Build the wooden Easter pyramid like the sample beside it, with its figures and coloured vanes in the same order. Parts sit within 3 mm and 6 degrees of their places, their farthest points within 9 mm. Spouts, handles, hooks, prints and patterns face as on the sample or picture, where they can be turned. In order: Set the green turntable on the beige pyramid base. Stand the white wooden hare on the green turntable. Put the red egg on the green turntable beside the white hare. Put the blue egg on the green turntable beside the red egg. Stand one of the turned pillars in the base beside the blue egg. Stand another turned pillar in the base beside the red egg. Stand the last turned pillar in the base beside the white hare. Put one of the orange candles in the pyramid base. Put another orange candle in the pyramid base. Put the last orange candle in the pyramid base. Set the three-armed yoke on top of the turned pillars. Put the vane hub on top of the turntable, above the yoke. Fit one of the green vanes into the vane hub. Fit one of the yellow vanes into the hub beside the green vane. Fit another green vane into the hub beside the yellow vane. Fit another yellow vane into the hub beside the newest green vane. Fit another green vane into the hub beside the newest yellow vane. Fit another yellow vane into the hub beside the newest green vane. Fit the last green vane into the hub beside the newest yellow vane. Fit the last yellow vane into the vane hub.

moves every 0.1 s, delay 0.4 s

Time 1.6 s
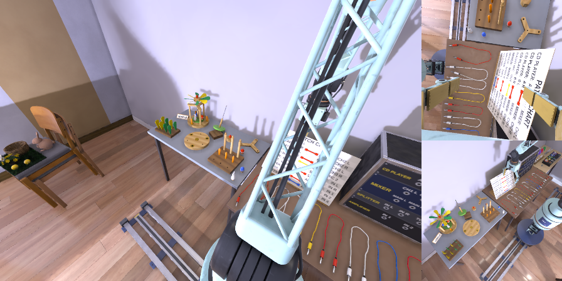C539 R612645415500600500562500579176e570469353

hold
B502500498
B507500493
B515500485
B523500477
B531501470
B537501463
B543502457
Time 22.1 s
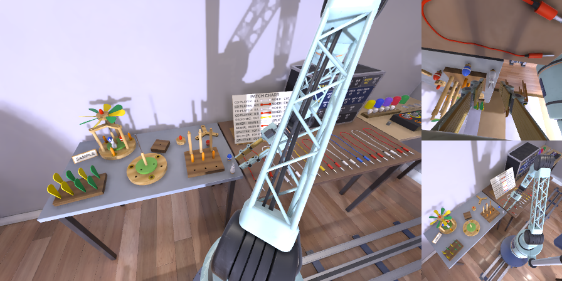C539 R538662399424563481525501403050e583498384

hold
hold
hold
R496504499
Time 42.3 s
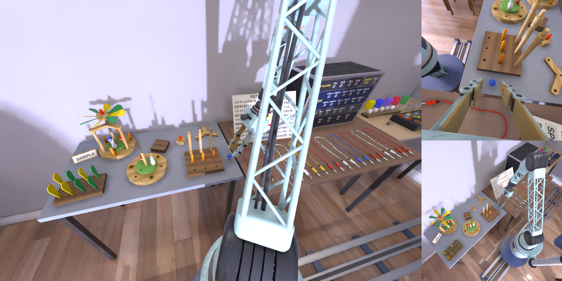C539 R530662422458590488474500597053e550481379

hold
hold
R498505499
R495510499
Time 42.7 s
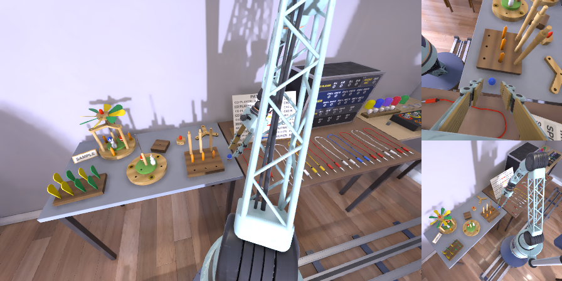C539 R530662422459591489474500597053e549480379

R492518499
R490523498
R491521497
R494514498500500500466
R497506499
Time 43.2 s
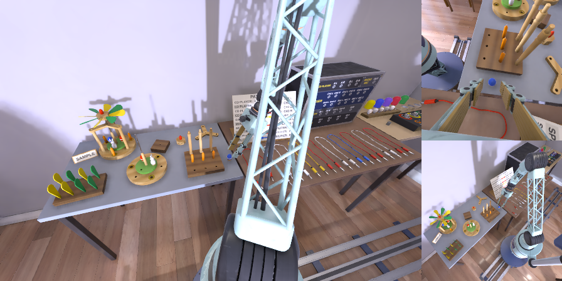C539 R529664422459591489474500597053e549482382

hold
R500501500
hold
hold
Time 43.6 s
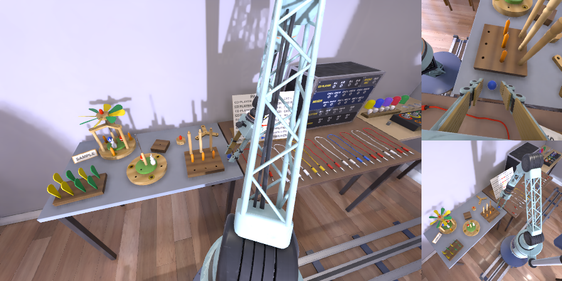C539 R525671421459591488474501597053e548486386

hold
R500498500
R499493500500500500490
R495480497500501500500
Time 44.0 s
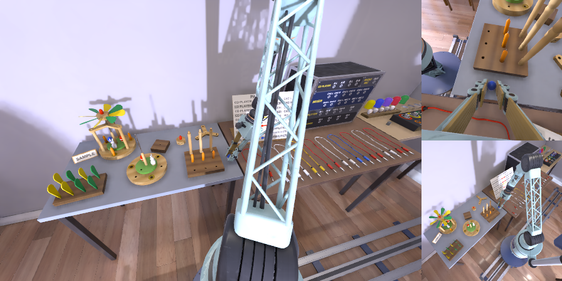C539 R525672421459591488474501597026e548487387

R489468493499502499500
R478460486494504497500
R468460482489508494500
R467468482485511491500
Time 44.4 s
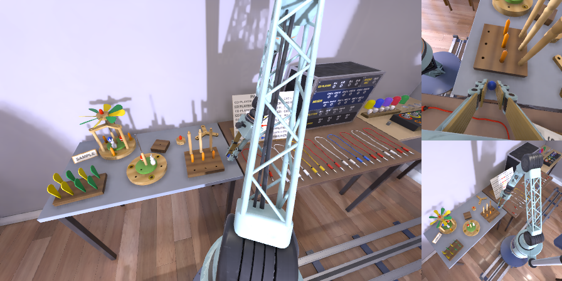C539 R525670421459591489474500597026e547484384

R469475483484512490500
R472482485484513489500
R471483485485515488500
R471484485487516486500
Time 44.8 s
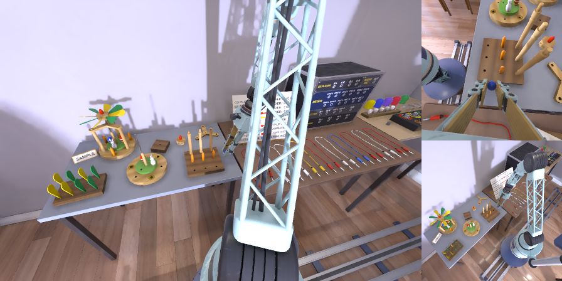C539 R517656416463592486482508598025e538474374

R469485485489516484500
R468486484491516483500
R467487484493516483500
R466488484496517483500
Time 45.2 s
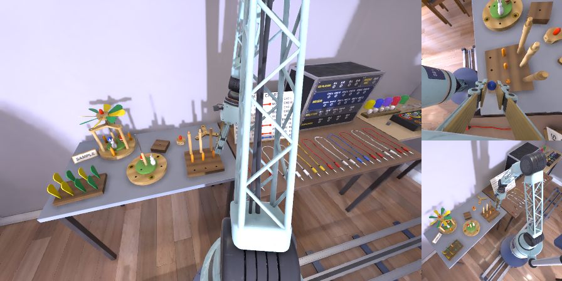C539 R505647409475593473504529596025e523469368

R465489485498518483500
R464490485501518483500
R464492486503518483500
R464493485505518484500
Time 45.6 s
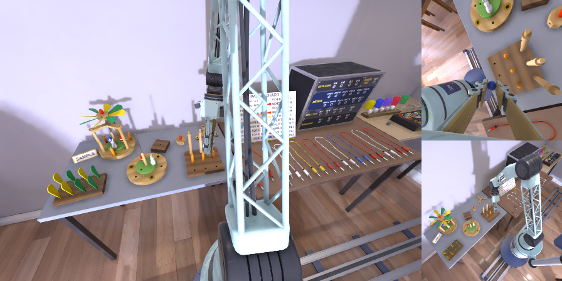C539 R490640401494594465538534586025e505466361

R463494486508519485500
R463495487510519487500
R463497488512518489500
R463498489513518490500
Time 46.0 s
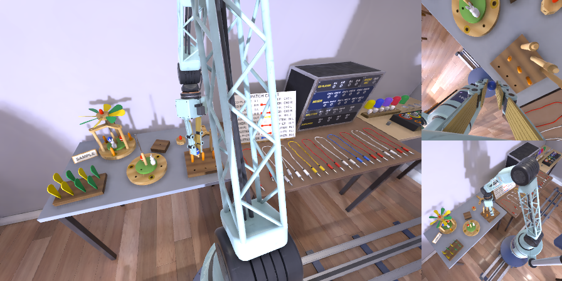C539 R475637395510594468566517573025e490463353

R462499489515519492500
R463501491516519494500
R464503491517518496500
R464504493517517498500
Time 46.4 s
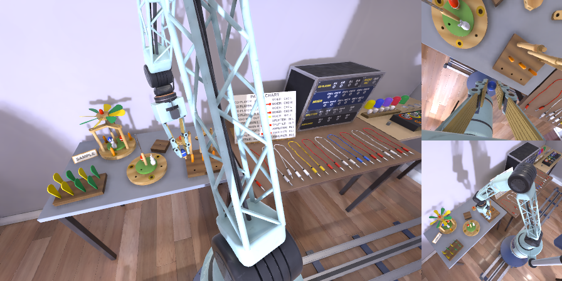C539 R459635390522595479584492554025e478462343

R465505494517516500500
R467506496517516502500
R468508497517516504500
R468509498517515505500
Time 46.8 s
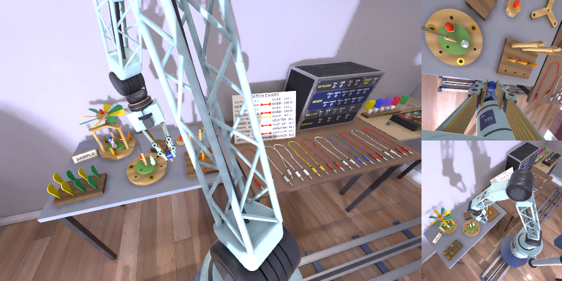C539 R444635386529596496593473526025e467462334

R470511499516514507500
R471512501516514508500
R471514503515513509500
R469517505514512510500
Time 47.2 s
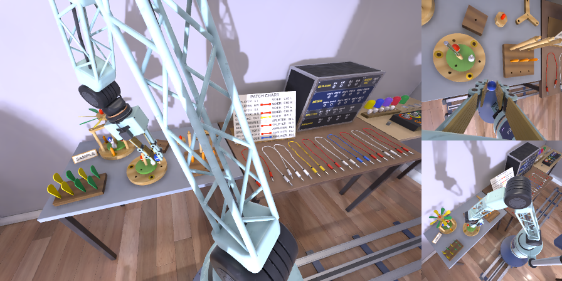C539 R430638384529595513596471496025e459463328

R468522507513511510500
R469527512510509509500
R470533519507506507500
R478529519504503505500
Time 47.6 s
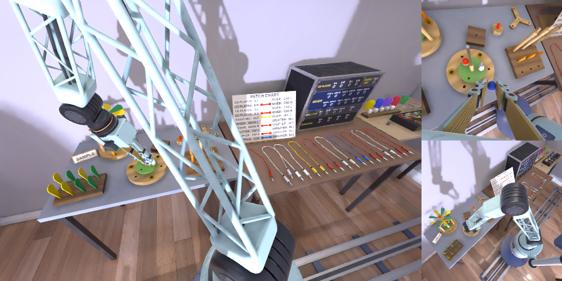C539 R417643385524593529595485472025e449466325

R488519513
R497507506
hold
R501500501
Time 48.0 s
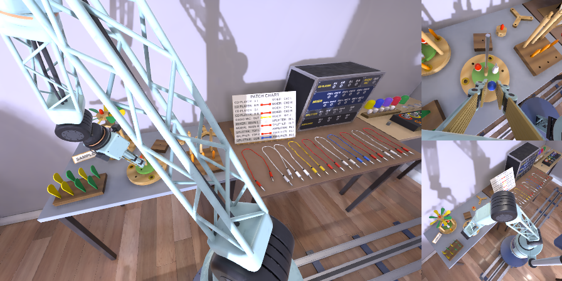C539 R404655390519591538591498459025e436476330

hold
hold
hold
hold
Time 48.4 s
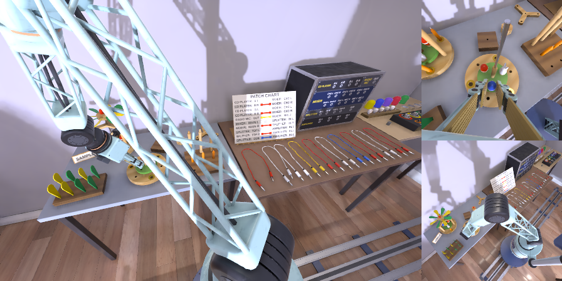C539 R403659392517591539592501460025e435477331

R501505500
R501510500500500501500
R501514500502500500500
R500513499503500499500
R499513499504500499500
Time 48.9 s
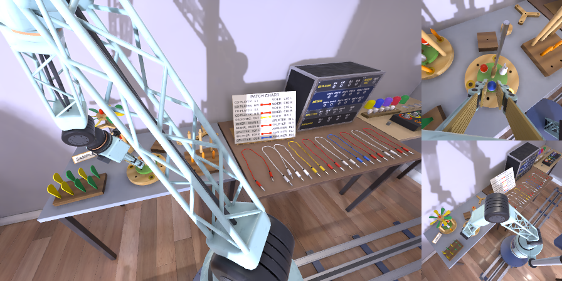C539 R403659393517591539591500460025e434477332

R500514499504500498500
R500510500
hold
hold
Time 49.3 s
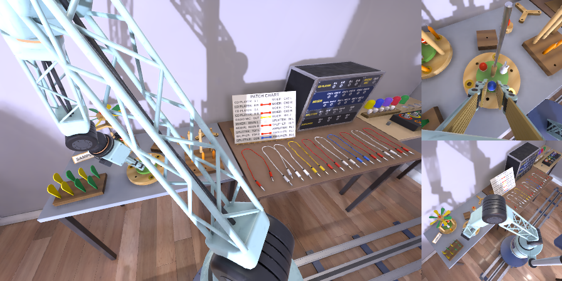C539 R403663392517589541591501460025e430481332

hold
hold
R501502502497500501500
R502499503494500502531
